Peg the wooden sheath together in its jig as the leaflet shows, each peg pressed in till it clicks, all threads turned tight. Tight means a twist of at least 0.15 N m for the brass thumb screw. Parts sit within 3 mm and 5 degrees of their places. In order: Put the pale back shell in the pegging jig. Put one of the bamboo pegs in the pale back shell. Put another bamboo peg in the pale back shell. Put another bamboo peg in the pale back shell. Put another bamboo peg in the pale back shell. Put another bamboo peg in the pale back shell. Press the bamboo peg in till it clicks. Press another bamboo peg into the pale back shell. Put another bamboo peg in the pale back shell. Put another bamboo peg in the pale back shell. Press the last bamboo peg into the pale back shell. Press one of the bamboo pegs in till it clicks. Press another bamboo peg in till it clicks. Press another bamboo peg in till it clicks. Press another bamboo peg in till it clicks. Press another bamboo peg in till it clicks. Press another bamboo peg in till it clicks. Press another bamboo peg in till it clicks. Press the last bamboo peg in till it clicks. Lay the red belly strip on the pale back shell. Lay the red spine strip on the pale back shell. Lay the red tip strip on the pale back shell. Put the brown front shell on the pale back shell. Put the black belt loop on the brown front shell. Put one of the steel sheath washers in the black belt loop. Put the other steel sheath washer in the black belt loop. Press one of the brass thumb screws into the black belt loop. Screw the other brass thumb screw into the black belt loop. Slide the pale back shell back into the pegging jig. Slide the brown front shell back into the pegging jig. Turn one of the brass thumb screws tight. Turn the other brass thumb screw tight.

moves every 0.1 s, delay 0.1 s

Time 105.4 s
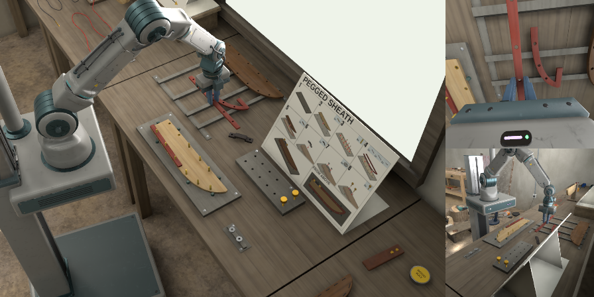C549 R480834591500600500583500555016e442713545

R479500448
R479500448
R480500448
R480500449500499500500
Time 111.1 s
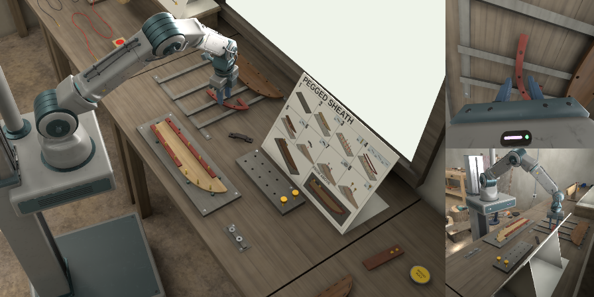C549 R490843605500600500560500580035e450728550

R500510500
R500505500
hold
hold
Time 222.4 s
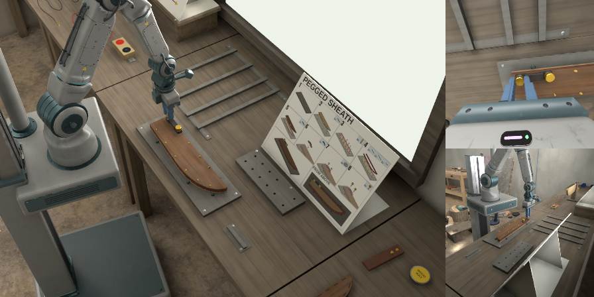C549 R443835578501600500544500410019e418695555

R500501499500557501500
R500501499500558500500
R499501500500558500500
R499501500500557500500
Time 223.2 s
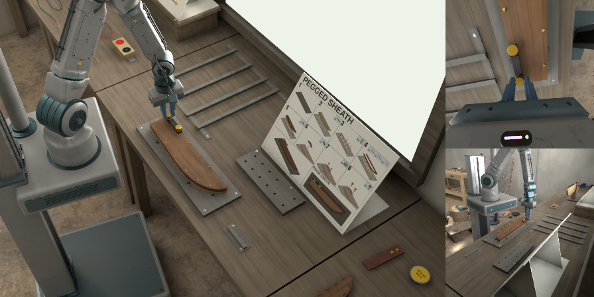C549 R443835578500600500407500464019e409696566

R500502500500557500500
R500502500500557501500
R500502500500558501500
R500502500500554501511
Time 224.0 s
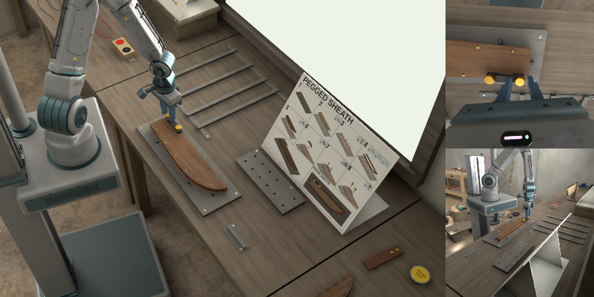C549 R443836578500600501432500573034e400700577

R500498500500445500500
R500498500501442499500
R500499500500442499500
R500499500500443500500
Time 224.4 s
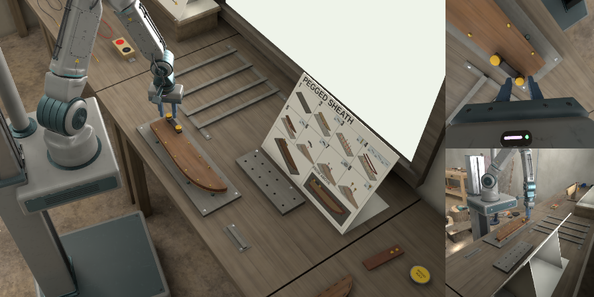C549 R443835578500600501400500504034e404697571

R500500500500443500500
R501500500500443500500
R500500500500442500500
R500500500500442500500
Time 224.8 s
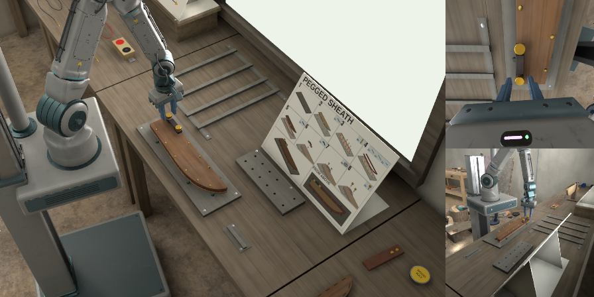C549 R443835578500600500429500429034e410696565

R500500499500443500500
R500499499500443500500
R500499500500443499500
R500500501500443499500
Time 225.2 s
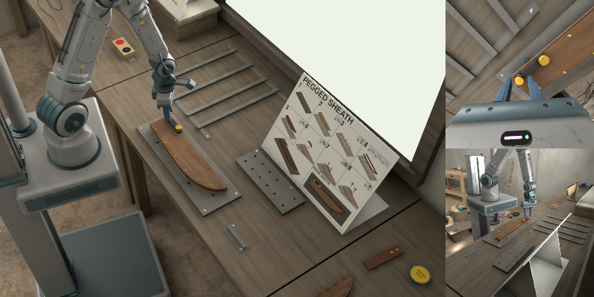C549 R443835578500600500505500400034e414695559

R500500500500443500500
R500500500500443500500
R500500500500443500500
R500500500500443500500
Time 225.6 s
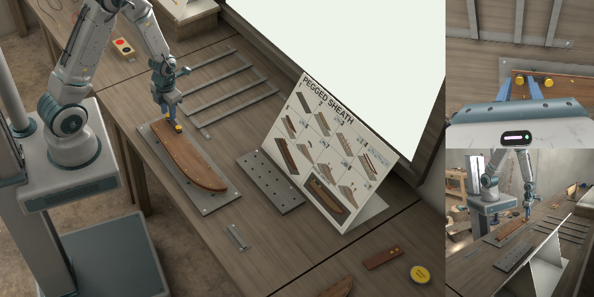C549 R443835578500600501577500436034e419695554

R500500500500443500500
R500500500500443499500
R500500500500443499500
R500500500500443500500
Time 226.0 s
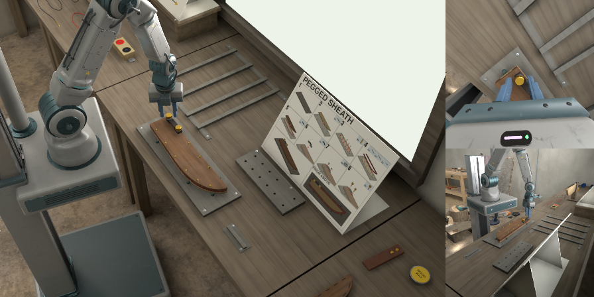C549 R443835578500600501599500513034e424695548

R500500500500443500500
R500500500500443499500
R499500500500443499500
R500500499500443500500
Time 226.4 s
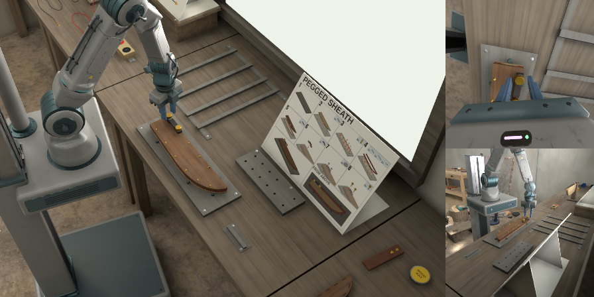C549 R443835578500600501558499581034e429697542

R500500499499443500500
R500500500500443500500
R499500500500443500500
R500500499500443500500
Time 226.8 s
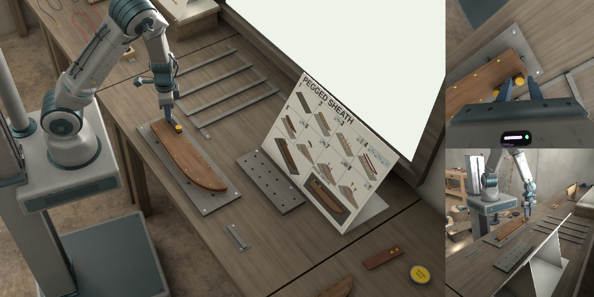C549 R443835578500600500480500598034e435699535

R500500499500443500500
R500500500500446500500
R500500500500466500500
R500500500500487500500
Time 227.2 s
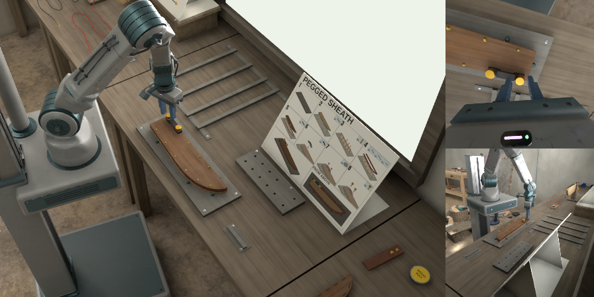C549 R443835578500600500417500556034e441704528

hold
hold
R500501500501500500493
R500502500500500500467
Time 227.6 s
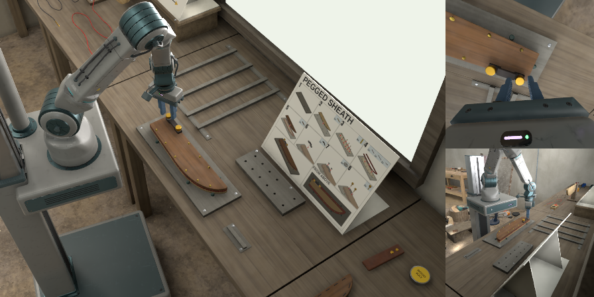C549 R443835578500600500415500552034e442704527

hold
hold
hold
R500501499500504500500
R500501499500523500500
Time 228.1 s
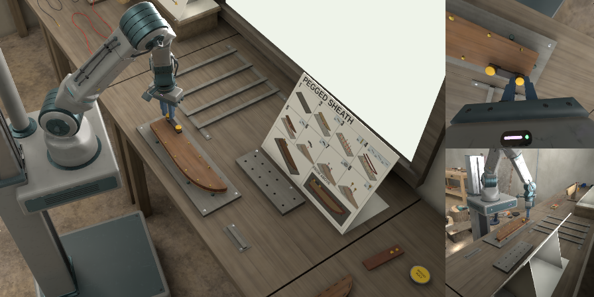C549 R443835578500600500414500552018e442704527

R500501499500544500500
R500501500500556500500
R500501500500558500500
R500501500500558500500
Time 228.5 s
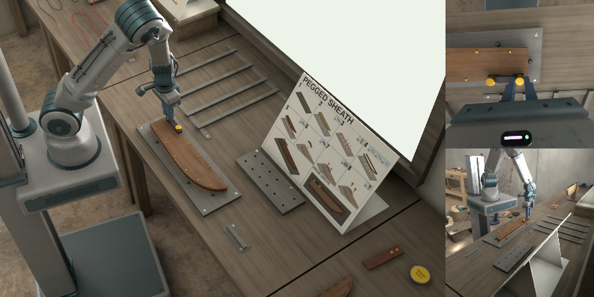C549 R443835578500600500451500587018e438701532

R500501500500558500500
R500502500500558500500
R500502500500558500500
R500501500500558501500
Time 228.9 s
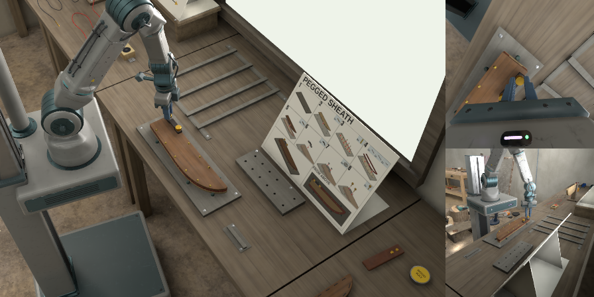C549 R443835578500600500531500595018e432698539

R500501500500558501500
R500502500500558500500
R500502500500558500500
R500502499500558500500
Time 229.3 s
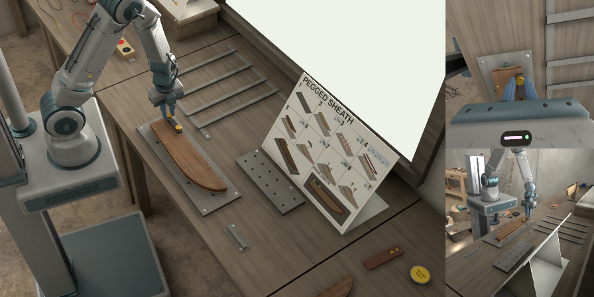C549 R443835578500600500591500542018e427696545

R500502499500558500500
R500502499500558501500
R500502499500558501500
R500502499500557501500
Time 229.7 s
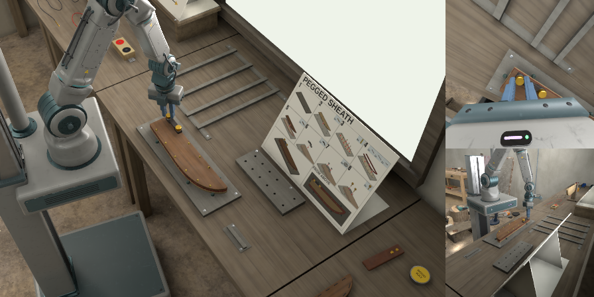C549 R443835578500600501592500461018e422695551

R500502499500557501500
R500502499500558501500
R500502499500558501500
R500502499500558500500
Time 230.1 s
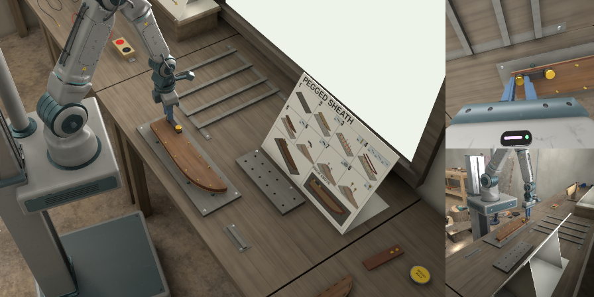C549 R443835578500600501534501406018e417695556

R500502499500558500500
R500502499500558501500
R500502499500558501500
R500502500500558501500
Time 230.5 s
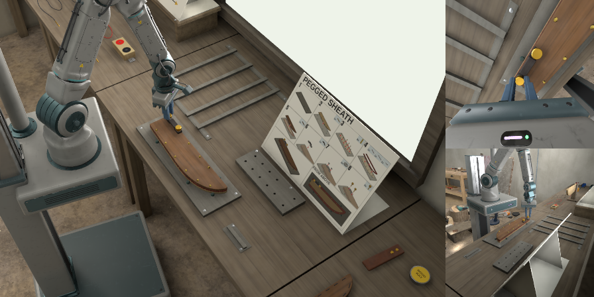C549 R443835578500600501453501411018e413695561

R500502500499558500500
R500502500499557501500
R500502500500557501500
R500502500500558500500
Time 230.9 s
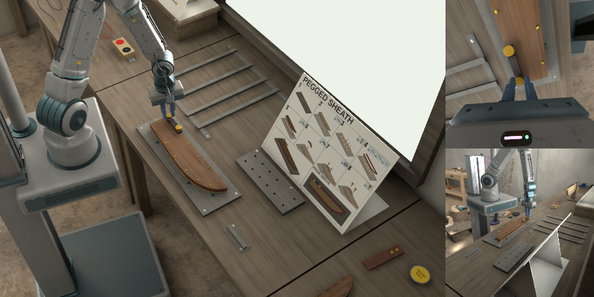C549 R443835578500600500403500474018e407696568

R500502500500558500500
R500502500499558500500
R500502500500554501511
R500502500500535500500
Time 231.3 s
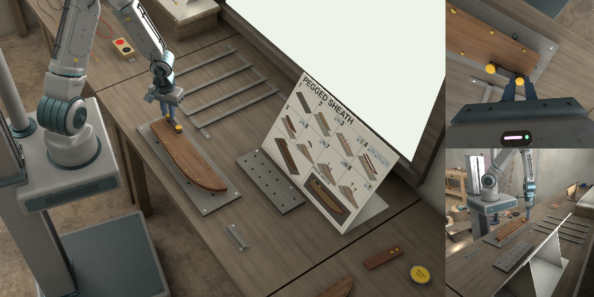C549 R443835578500600500416500554018e401699574

R500502500500514500500
hold
R499500500500496500504
R500499499500478500500
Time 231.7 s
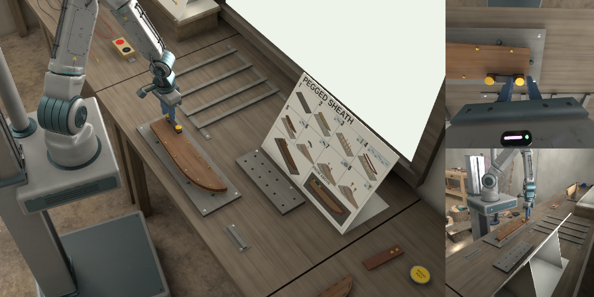C549 R443836578500600501437500577029e399700577

R500498499500458500500
R501498500500447500500
R500498500500445499500
R500499500500446499500
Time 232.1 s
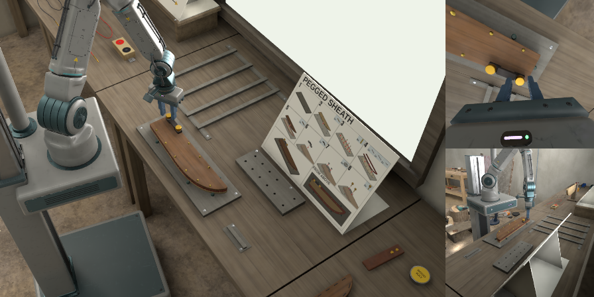C549 R443835578500600500407500538033e403698573

R500499500500446500500
R500500500500446500500
R500500500500446500500
R500500499500446500500
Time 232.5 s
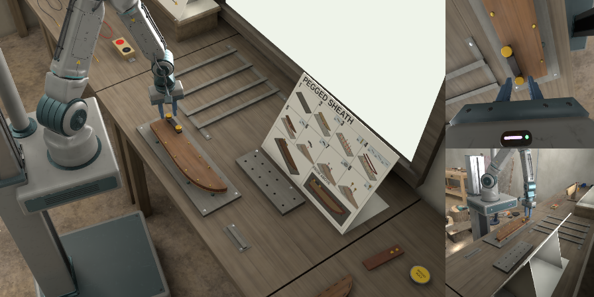C549 R443835578500600500408500461033e408696567

R501500500500446500500
R501500500500446500500
R500499500500446500500
R500499500500446499500
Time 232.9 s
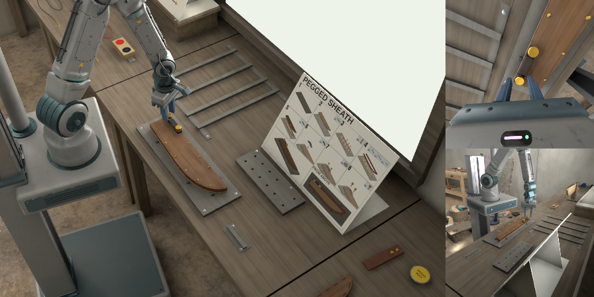C549 R443835578500600500462500408033e413695561

R500500500500446499500
R500500500500446500500
R500500500500446500500
R500500500500446500500
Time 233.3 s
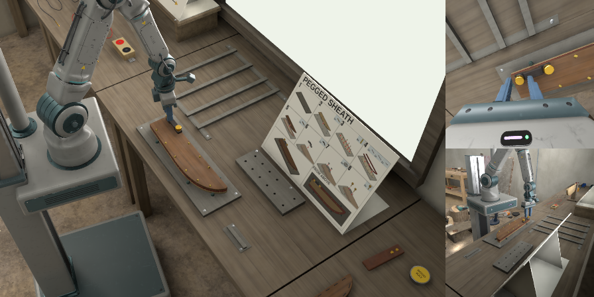C549 R443835578500600500538500407033e417695556

R499500500500446500500
R500500500500446500500
R500500500500446499500
R500500500500446499500
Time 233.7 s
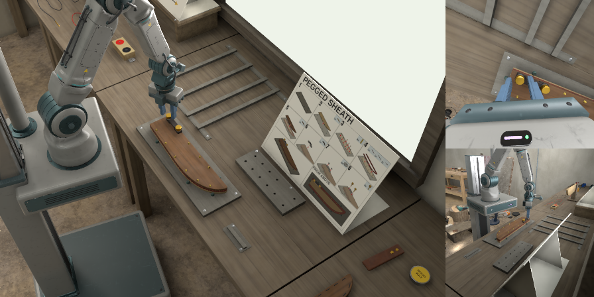C549 R443835578500600500592500461033e421695551

R499500500500446500500
R500500500500446500500
R500500499500446500500
R500500500500446499500
